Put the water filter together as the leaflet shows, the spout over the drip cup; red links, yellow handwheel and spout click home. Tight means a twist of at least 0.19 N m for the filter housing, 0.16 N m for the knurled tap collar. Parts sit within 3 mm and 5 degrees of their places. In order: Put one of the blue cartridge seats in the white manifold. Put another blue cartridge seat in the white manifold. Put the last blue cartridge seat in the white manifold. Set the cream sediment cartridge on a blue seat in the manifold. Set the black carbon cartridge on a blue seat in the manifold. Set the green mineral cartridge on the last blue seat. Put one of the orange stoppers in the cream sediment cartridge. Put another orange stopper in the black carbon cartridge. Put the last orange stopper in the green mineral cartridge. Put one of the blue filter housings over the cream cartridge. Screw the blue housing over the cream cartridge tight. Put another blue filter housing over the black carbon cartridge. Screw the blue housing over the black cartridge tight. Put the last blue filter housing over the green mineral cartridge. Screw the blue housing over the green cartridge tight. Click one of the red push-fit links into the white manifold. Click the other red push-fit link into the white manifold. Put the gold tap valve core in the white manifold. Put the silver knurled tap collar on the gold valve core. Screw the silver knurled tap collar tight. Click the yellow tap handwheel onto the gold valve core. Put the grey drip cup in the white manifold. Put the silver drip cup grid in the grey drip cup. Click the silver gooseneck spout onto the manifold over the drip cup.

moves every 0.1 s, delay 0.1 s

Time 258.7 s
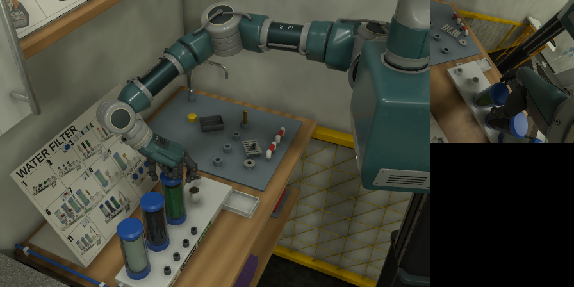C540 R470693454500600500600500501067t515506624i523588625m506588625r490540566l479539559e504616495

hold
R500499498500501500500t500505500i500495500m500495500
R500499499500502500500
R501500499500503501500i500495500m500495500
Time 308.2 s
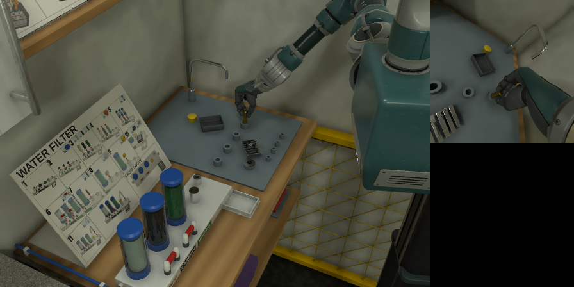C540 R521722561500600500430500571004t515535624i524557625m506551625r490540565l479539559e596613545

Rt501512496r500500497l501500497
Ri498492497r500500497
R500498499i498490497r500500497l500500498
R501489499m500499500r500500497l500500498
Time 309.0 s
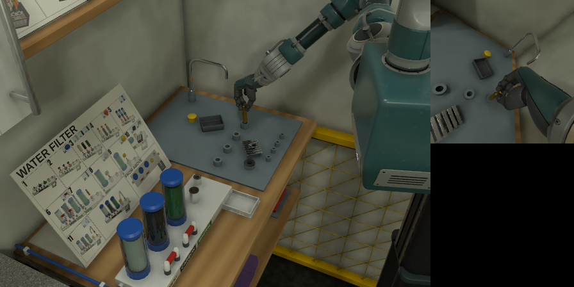C540 R519713556500600500427500568000t515538624i524557626m506548624r490540558l479540553e600610544

R481489455500488500500
R479491451500487500500t502511496i497490496r500501499l500501499
R479491450500487500500
R479491451500487500500
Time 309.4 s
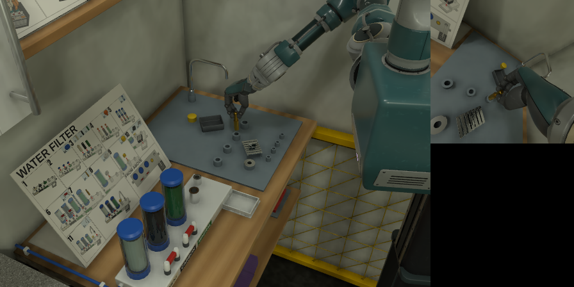C540 R511709537500600500416500554000t515538624i524557626m506548624r490541557l478541552e596612545

R479491451500487500500m500499500r500502499l500501499
R479491451500487500500
R479491451500487500500
R479491451500487500500
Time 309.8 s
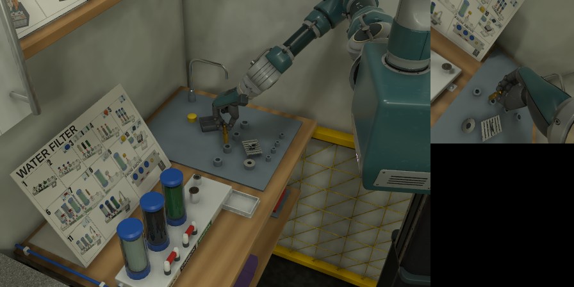C540 R503706519500600500408500539000t515538624i524557626m506548624r490543556l478542551e590616545

R479491451499487500500e469510501
R480492450499487500500t503511497i498489496m500500501
R479491451500487501500
R481492451500487500500
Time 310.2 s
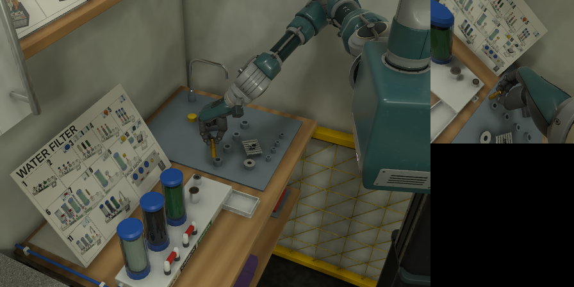C540 R493703496500600500402500519000t515538624i525557626m506548625r490543556l478542551e573622545

R480490452500487500500
R480491453500487500500t503507497i497491496m500501500
R481493456500488501500
R486500465500491501500t503508498i497491497
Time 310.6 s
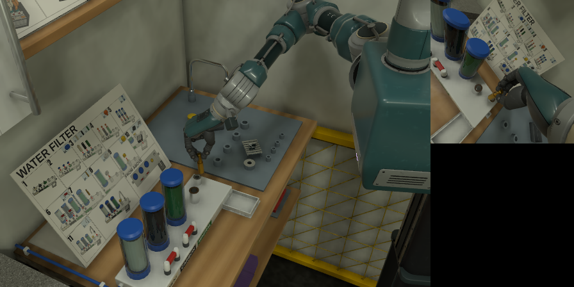C540 R484699477500600500400500500000t515537624i524557625m506548625r490543556l478542551e557627541

R491506476500494500500m500502501
R497510488
R500510495e495502498
R501507499
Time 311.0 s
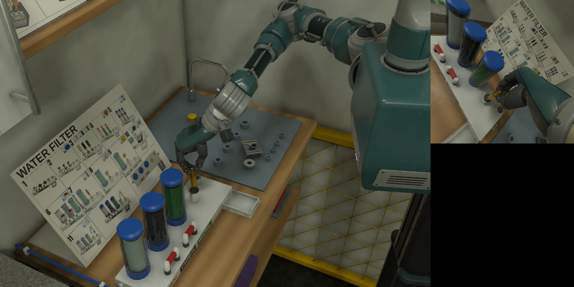C540 R481702471501600500400501495000t516538624i524557626m506548625r490543556l478542551e551630538

R501502499
hold
hold
hold
R501503500498500503500
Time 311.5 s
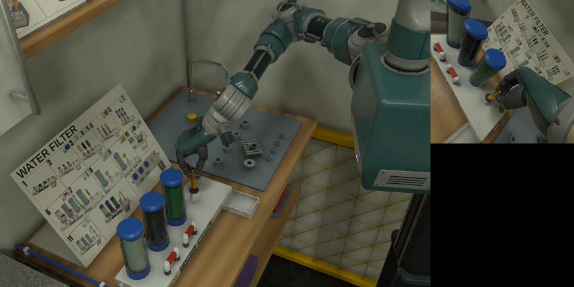C540 R482704471500600500400500495000t516538624i524557626m506548625r490543556l478542551e550630538

R502506501496500505500
R503507501496500504500
R502505500
R501505498
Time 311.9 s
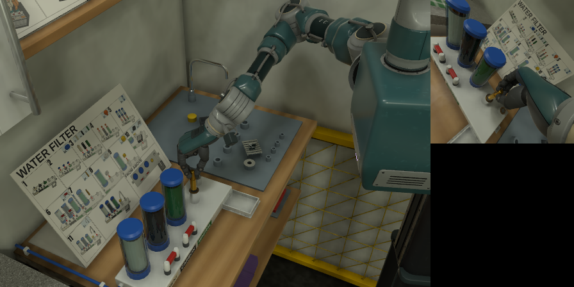C540 R482706471495600495400495495000t516538624i524557626m506548625r490543556l478542551e554632539

R501504497
R501502498
hold
hold
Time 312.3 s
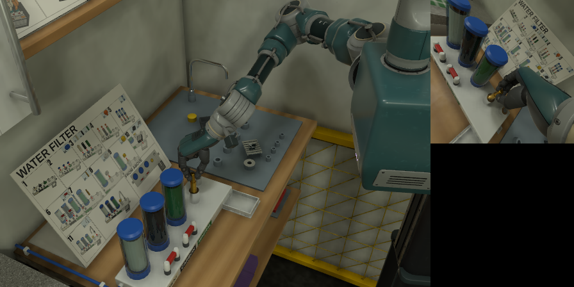C540 R482708471495600495400495495000t516538624i524557626m506548625r490543556l478542551e553632539

R501507499
R501515499
R501518499
R500516499
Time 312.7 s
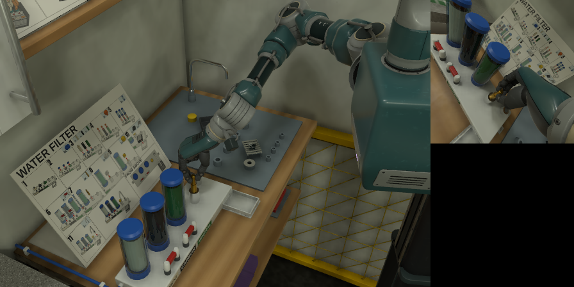C540 R482711471496600495400495495000t516538624i524557626m506548625r490543556l478542551e553634538

R501512499
R501509499
hold
hold
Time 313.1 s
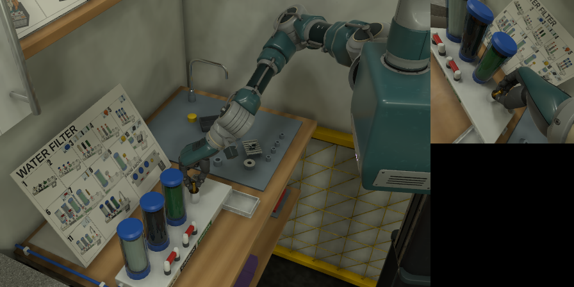C540 R482717471496600495400495495000t516538624i524557626m506548625r490543556l478542551e553637537

hold
R501500499500501500500t501504499i499495498m500501500
R501499499500502500500t500501500i500499500m500500499
Rt500499500i500501500m500501500
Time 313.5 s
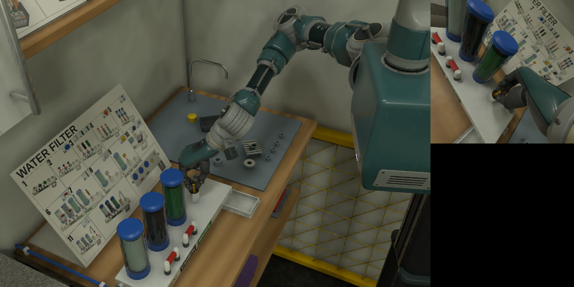C540 R482717471495600495400495495001t516537624i524558626m506548625r490543556l478542551e552637537

R501497499501501500500t500498500i500502500m500502501
R501488499t500498500i499502500m500503501
R502478500t500497500i499502500m500504501
R510474508t500492500i500507499m500513500r500498504l500499503e515481510
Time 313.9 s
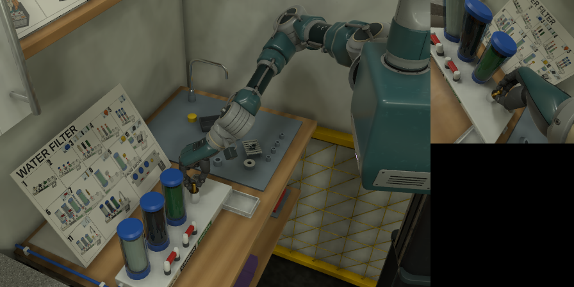C540 R482714471495600496400495497006t515535624i524561626m506551625r490543556l478542551e553635538

R520478517t500487500i500511499m500518500r500499504e526477513
R530492527501502499500t500484500i500515499m500521500r500498507l501498506
R537506534501504498500t500482500i500516500m500519500l500499503
R540513537501505498500m500514500r500499505l500500503
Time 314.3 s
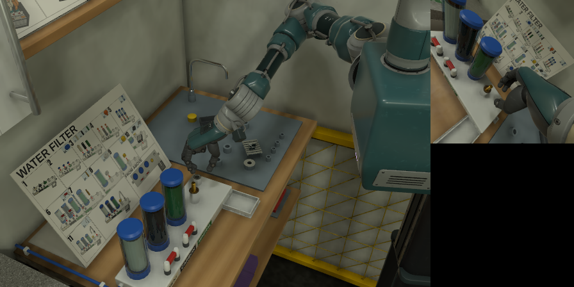C540 R489707478496600497400496498032t515523625i524571625m506569625r490541560l478540555e562629542

R539513537501506499500t500493500i500506500r500500502l500500502
R539514537501506499500r500500502
R539514537501505498500l501499502
R539514537501505498500
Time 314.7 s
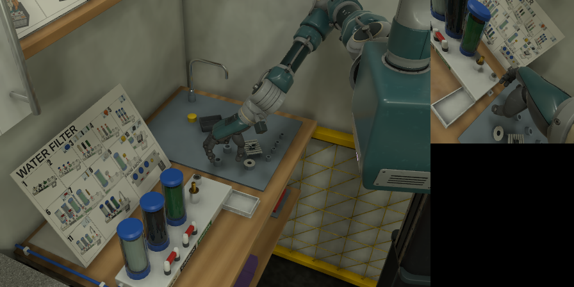C540 R507713497498600498400498507057t515510625i524583625m506582625r490540565l478540558e585620546

R537513534501505499500
R529516526501504499500
R518519517501503499500
R508518507
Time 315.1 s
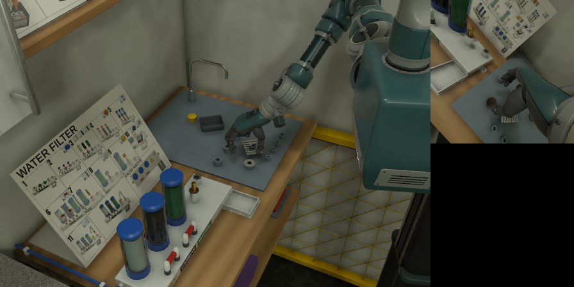C540 R521720510499600500401499513057t515510625i524583625m506582625r490540566l479539559e592615545

R502514501
R501508499
hold
hold
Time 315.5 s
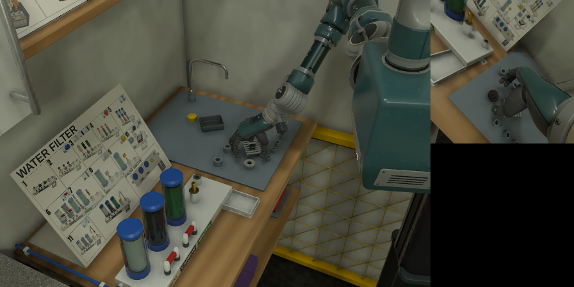C540 R522725512500600500401500514057t515510625i524583625m506582625r490540566l479539559e590617545

hold
hold
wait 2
R500506498t500505500i500495500m500495500
R500513498
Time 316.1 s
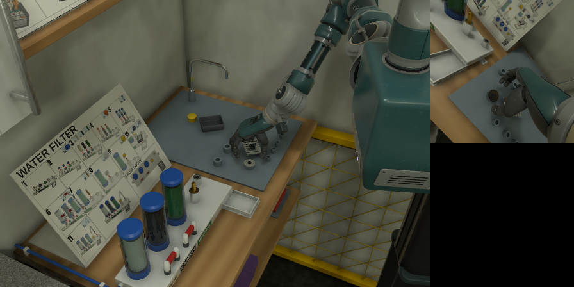C540 R522725512500600500401500514057t515510625i524583625m506582625r490540566l479539559e590618545

R500516498i500495500m500495500
R500515498t500504500i500495500m500495500
R501512499t500504500i500495500m500495500
R501508499t500504500i500495500m500495500
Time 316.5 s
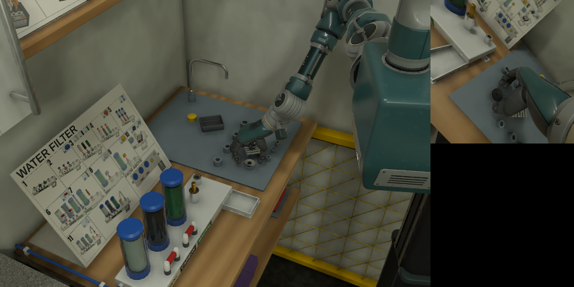C540 R522732511500600500401500514044t515516625i524576625m506575625r490540566l479539559e586622545

R501504499t500504500i500495500m500495500
Rt500505500i500495500m500495500
Rt500505500i500495500m500495500
Rt500505500i500495500m500495500
